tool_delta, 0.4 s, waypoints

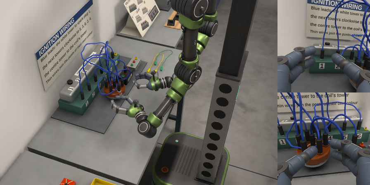R -18 1280 1480, -89 12 45, 44 -6 90, 22, tips 0 -20 144, 12 19 146, -12 20 146. L -123 1258 1288, -87 -16 47, 47 0 88, 28, tips 0 23 146, 12 -22 147, -12 -22 147. Base. Camera 1420, 0 68 73, 100 0 0

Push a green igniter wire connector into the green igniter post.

R479588521495477523491t500506499i500495499m500495499 L500500500500500500499t500500500i500501500 B500500500
